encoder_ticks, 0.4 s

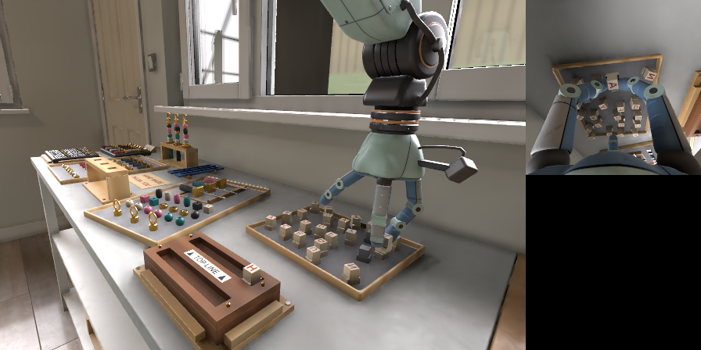R joints 14 45 71 3 54 -154, 574 -154 820, 0 0 -100, -74 67 0, 81, tips 0 -16 147, 14 8 147, -97 56 127. Torso joints 212. Base. Camera 183 -297 1003, 69 68 -25, 71 -71 2
2213,2555,2860,2084,2662,299,81,0,-16,147,14,8,147,-97,56,127,212,0,0,2048

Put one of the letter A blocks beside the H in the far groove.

2199,2505,2921,2064,2667,701,65,0,-13,145,11,5,146,-98,56,126,212,0,0,2048
